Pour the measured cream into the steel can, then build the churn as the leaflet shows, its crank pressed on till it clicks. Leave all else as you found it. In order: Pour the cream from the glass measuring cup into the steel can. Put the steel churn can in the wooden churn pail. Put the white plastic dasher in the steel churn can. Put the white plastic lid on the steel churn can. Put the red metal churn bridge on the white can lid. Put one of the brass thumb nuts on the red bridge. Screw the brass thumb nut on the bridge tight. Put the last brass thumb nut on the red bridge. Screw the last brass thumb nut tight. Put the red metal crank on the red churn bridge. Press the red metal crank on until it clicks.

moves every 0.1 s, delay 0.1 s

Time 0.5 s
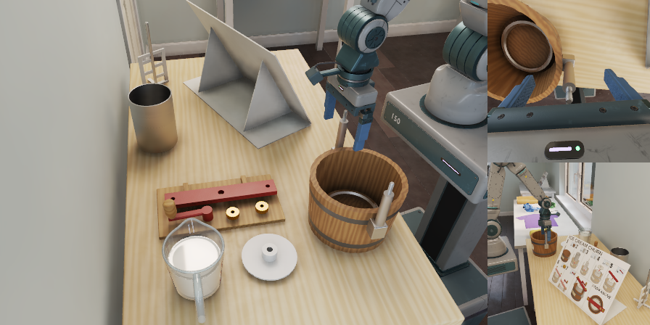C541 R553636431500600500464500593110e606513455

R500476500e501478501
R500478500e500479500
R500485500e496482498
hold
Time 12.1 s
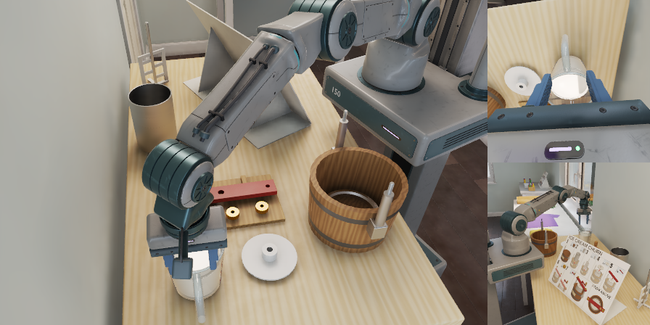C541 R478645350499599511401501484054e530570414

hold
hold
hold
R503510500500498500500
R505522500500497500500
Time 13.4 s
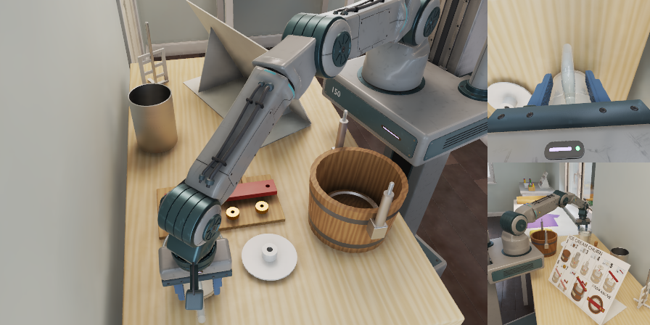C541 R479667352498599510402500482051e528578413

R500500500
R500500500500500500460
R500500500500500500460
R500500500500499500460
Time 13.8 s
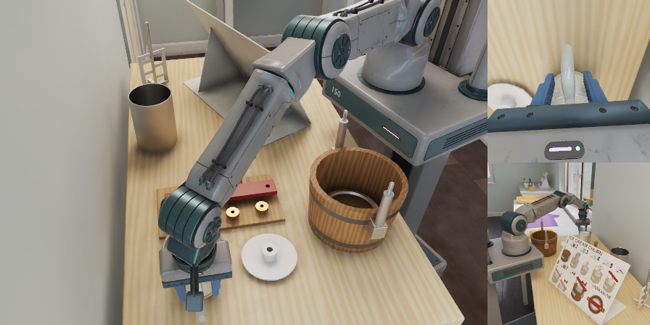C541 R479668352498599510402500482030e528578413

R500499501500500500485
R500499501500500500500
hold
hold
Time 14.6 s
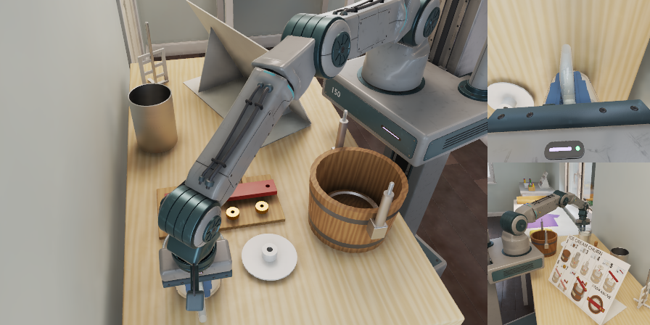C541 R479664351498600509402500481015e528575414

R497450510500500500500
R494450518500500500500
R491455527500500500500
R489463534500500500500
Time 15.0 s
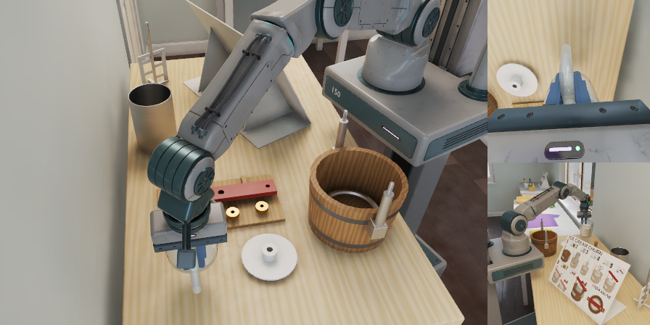C541 R477646358499600507402500482015e528558421

R487469538500500500500
R486475542
R485478543501500500500
R485482544501500500500
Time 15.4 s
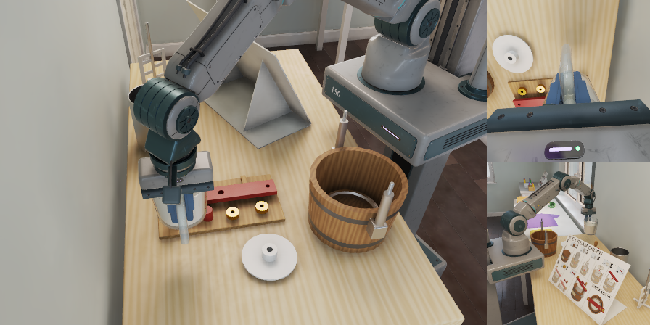C541 R472637373499600505402500482015e526547431

R485485545
R485487546
R484488546501500500500
R484488547
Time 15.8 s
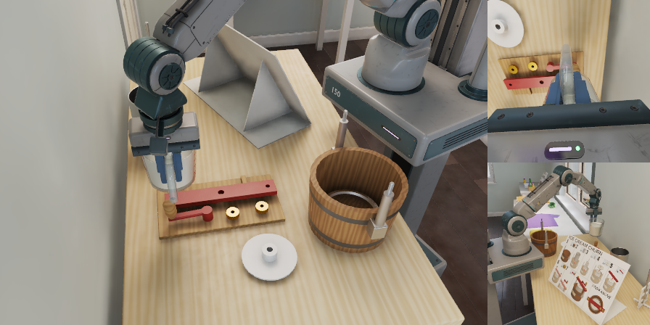C541 R465632392499600504402500482015e525537443

R485488547501500500500
R485488546
R485489545501500500500
R484489546
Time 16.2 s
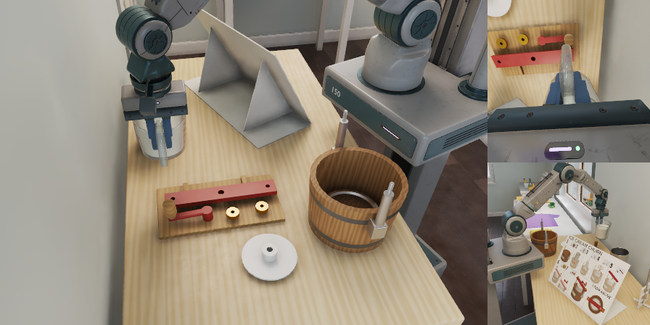C541 R458628414500600502402500482015e524531457

R484489546501500500500
R485489545
R486490541501500500500
R489491532
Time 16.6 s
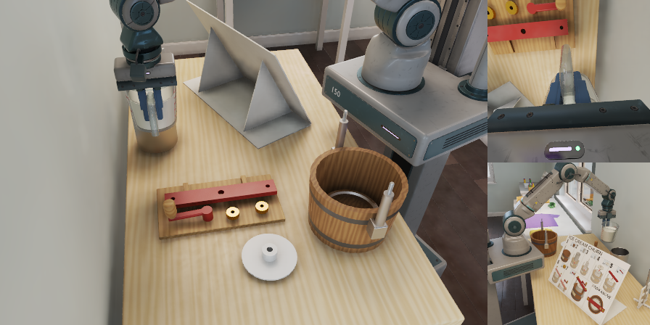C541 R452625430500600501402500481015e523529465

R493493522
R497495511
R500496504501500501500
hold
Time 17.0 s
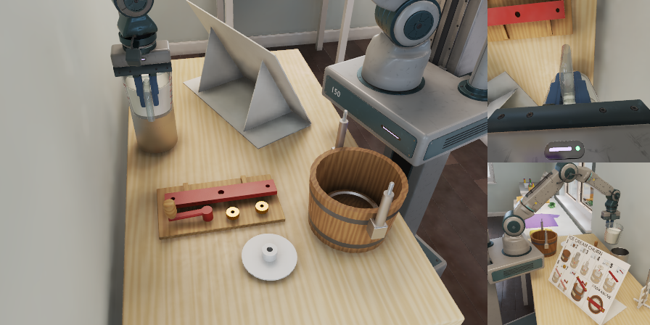C541 R449624438500600501402500481015e522528470

hold
hold
hold
hold
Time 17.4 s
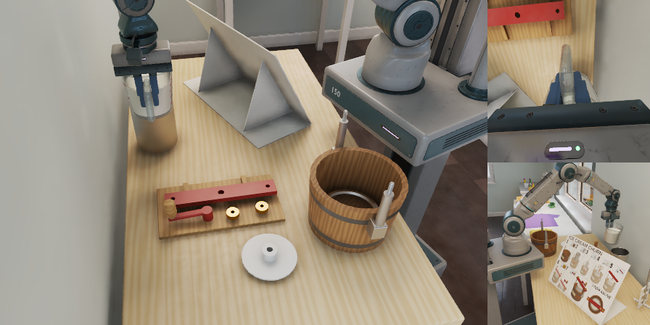C541 R449624438500600500402500481015e523528471

hold
hold
R501496501498500500500
R501495501494500499500
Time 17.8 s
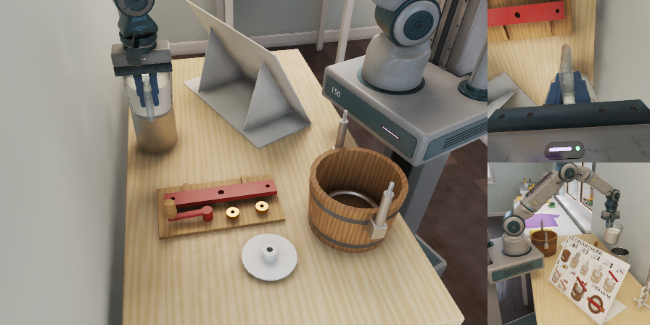C541 R449624438500600498402500481015e523528472

R500495502493500498500
R500496501493500498500
R500497501492500499500
R501497502490500499500
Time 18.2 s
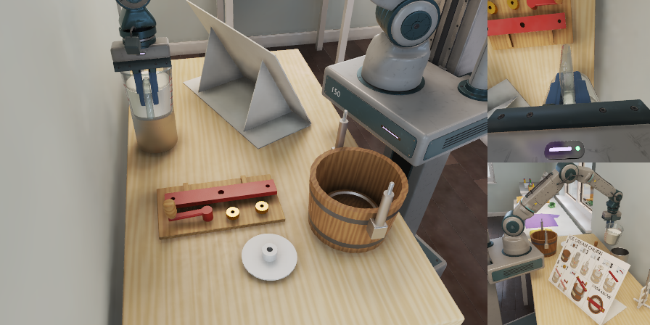C541 R449623438503599484402500481015e522528478

R501497503490500498500
R500497502491500498500
R500497501492500498500
R501497501493500498500
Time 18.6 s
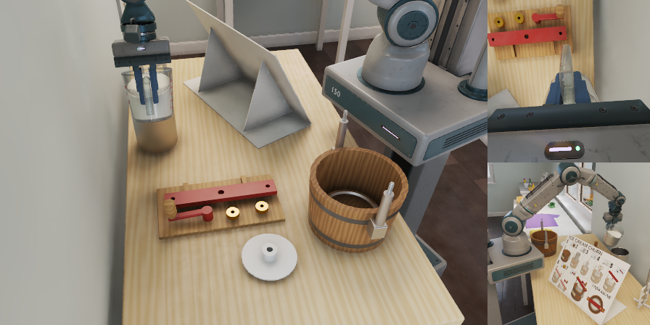C541 R449623438506595469402500481015e520529486

R501496501494500499500
R501495501494500499500
R501495502493500499500
R500494503493500499500
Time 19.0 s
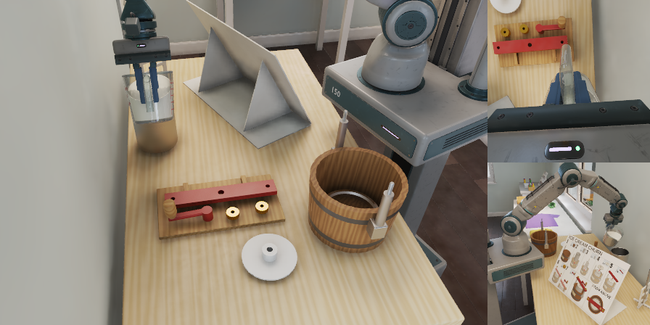C541 R449623438508591459402500481015e520530490

R500493503494500498500
R500493503494500498500
R500494503493500499500
R500494504493500499500
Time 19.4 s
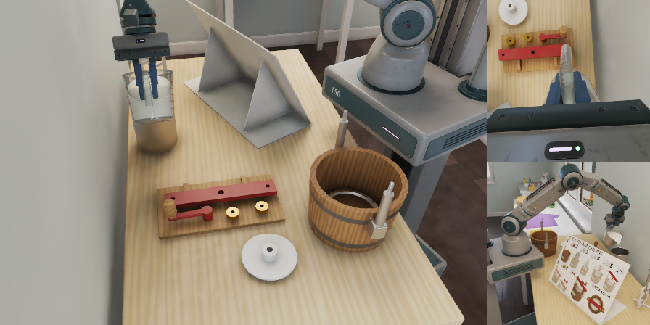C541 R449621439510586449402500481015e519532495

R500494504493500499500
R500493503493500499500
R501493504493500498500
R500492505493500498500
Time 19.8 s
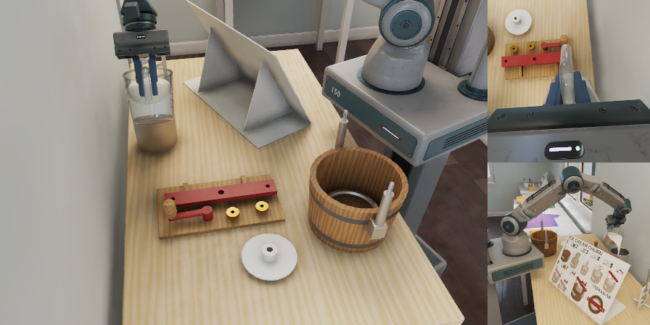C541 R449619441512578438402500482015e518535503

R500493505493500499500
R500492505493500499500
R500492506493500499500
R499492506493500499500
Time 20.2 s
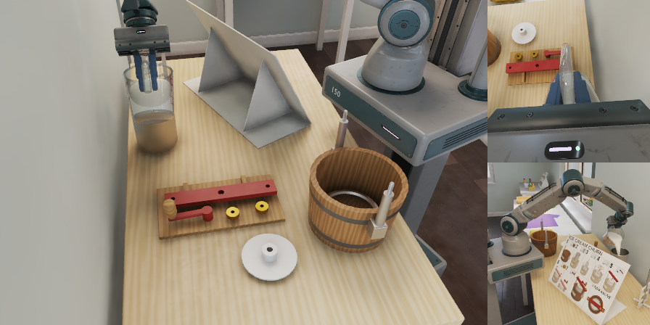C541 R449617442513571431402500482015e518537507

R499493506493500498500
R500493506493500498500
R499493506493500499500
R500493506493500499500
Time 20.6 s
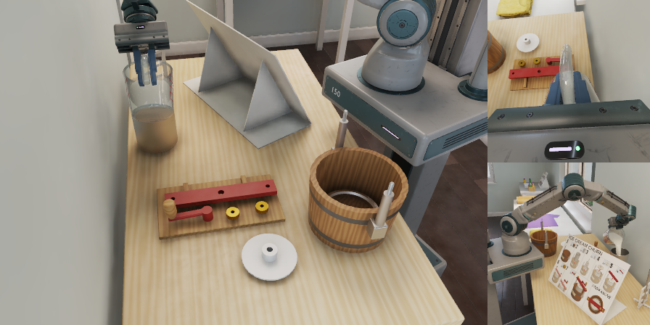C541 R448614445515561422402500482015e517542513

R500493506493500498500
R499492507492500498500
R499492507492500499500
R499493508492500499500
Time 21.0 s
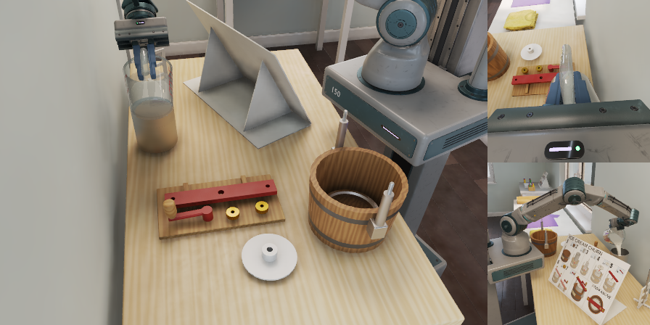C541 R447612447516552416402500482015e516545518

R499493507492500498500
R499493508492500498500
R499492510490500498500
R499492511489500498500
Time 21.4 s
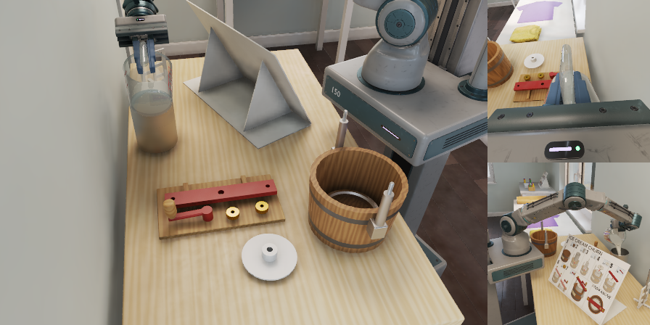C541 R447609451517540410402500481015e516550523

R498491512489500498500
R498489511489500498500
R498487511489500498500
R498486512489500498500
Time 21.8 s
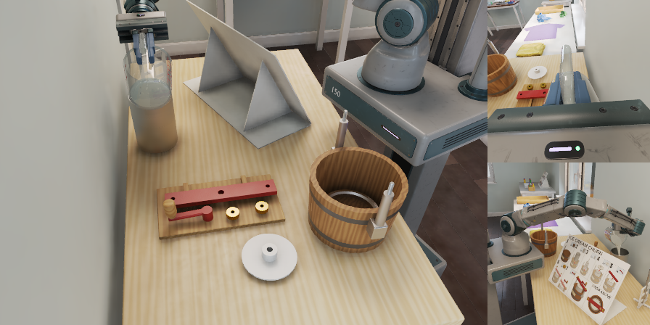C541 R446606455518527405402500482015e516555527

R498486511488500498500
R499486510488500498500
R499487510488500498500
R499487510488500498500
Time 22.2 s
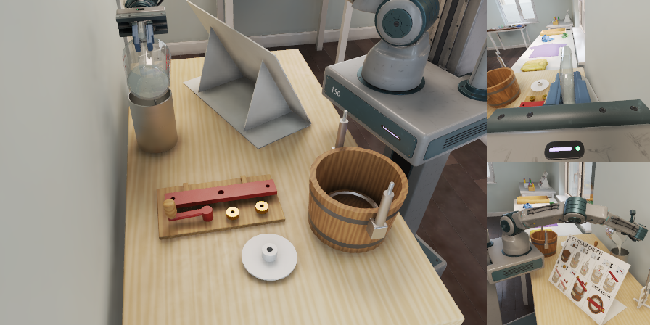C541 R445600460518508402402500482015e516563532

R498487511488500497500
R498488510489500497500
R499490509490500498500
R500492507492500499500
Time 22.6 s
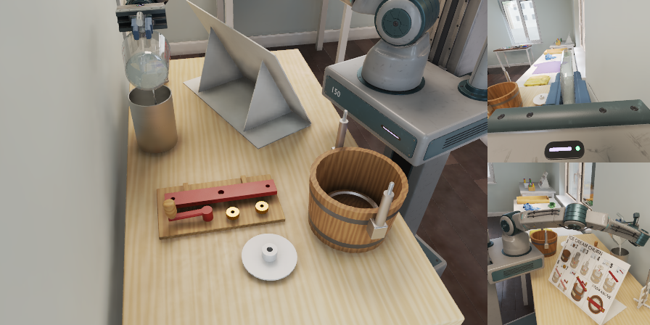C541 R444596464518494402402500482015e515567535

R500495504495500499500
R500497501497500500500
R500499500498500500500
hold
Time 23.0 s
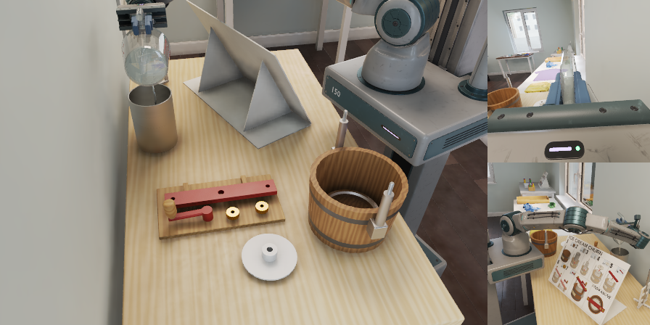C541 R444595466518487402402500482015e515570536

hold
R501499499499500500500
hold
hold
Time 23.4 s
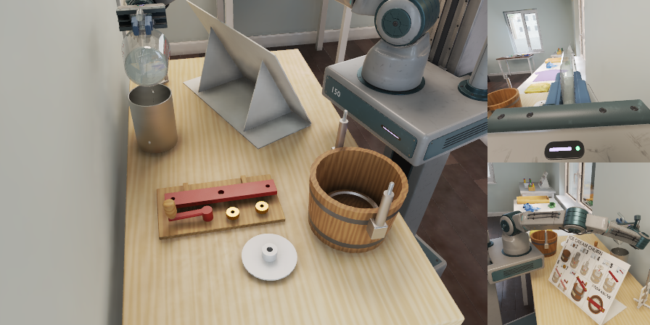C541 R444595465518487403402500482015e515571536

hold
hold
hold
hold
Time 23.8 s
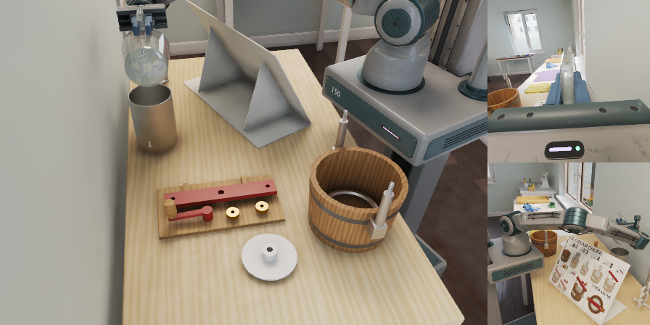C541 R444595465518487403402500482015e515571536

hold
hold
hold
hold
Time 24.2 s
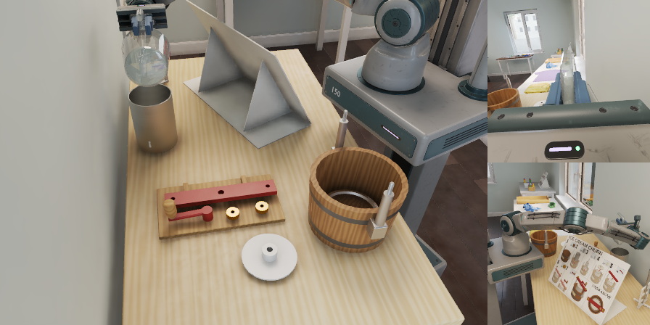C541 R444595465518487403402500482015e515571536

hold
hold
hold
hold
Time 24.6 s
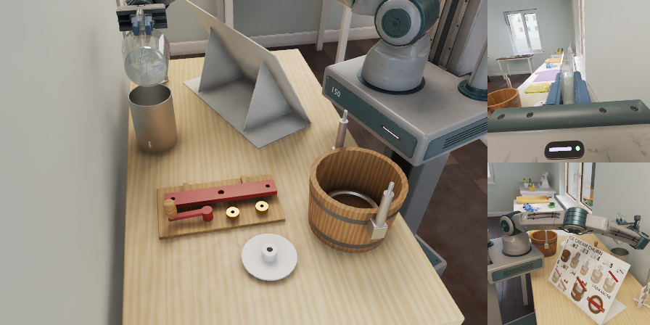C541 R444595465518487403402500482015e515571536

hold
hold
hold
hold
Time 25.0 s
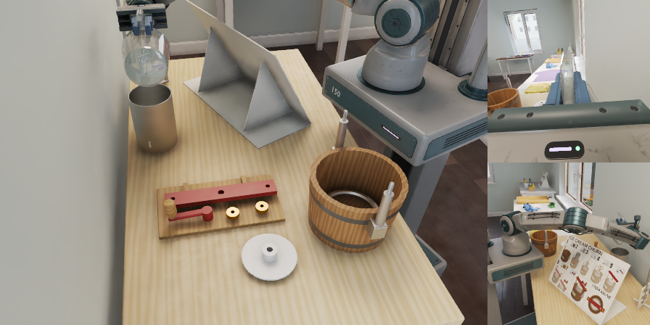C541 R444595465518487403402500482015e515571536

hold
hold
hold
hold
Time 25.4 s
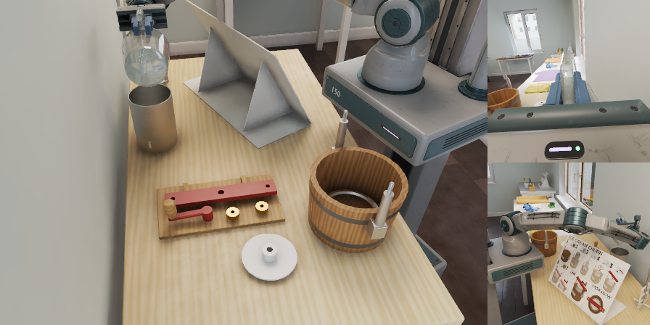C541 R444595465518487403402500482015e515571536

hold
hold
hold
hold
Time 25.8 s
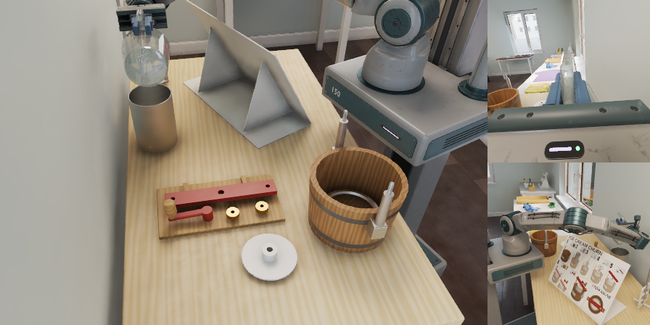C541 R444595465518487403402500482015e515571536

hold
R501500494505500501500
R503502489511500502500
R504504484515500503500
